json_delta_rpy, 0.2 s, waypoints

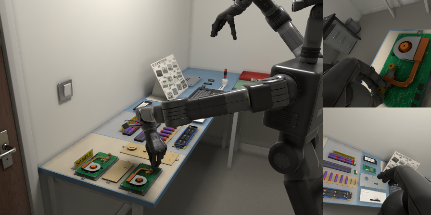R 371 7 551, 0 0 -100, 100 0 0, 96, tips 15 -12 123, 21 106 124, 4 106 125, -13 107 122, -28 104 102. L 396 409 34, 1 -1 -100, 97 -24 1, 3, tips 13 -38 124, 25 -59 125, 6 -52 124, -10 -43 56, -22 -42 51. Base. Camera -378 1147 725, 65 -66 -37, -70 -71 3

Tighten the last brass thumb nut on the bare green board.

{"right": {"position": {"x": -0.4, "y": 0.0, "z": 0.1}, "rotation": {"roll": 0.0, "pitch": 0.0, "yaw": -0.1}}, "left": {"position": {"x": 0.2, "y": 2.9, "z": -0.1}, "rotation": {"roll": -0.1, "pitch": 0.1, "yaw": 2.0}, "grip": 0.00, "thumb": {"thumb_x": 1.0, "thumb_y": -10.0, "thumb_z": -3.0}, "index": {"index_x": -2.0, "index_y": 8.0, "index_z": -2.0}, "middle": {"middle_x": 0.0, "middle_y": 2.0, "middle_z": 0.0}, "ring": {"ring_x": -0.2, "ring_y": 0.6, "ring_z": -0.1}, "little": {"little_x": 0.5, "little_y": 0.4, "little_z": 0.2}}, "base": {"forward": 0.6, "left": -0.3, "turn_left": 0.0}}
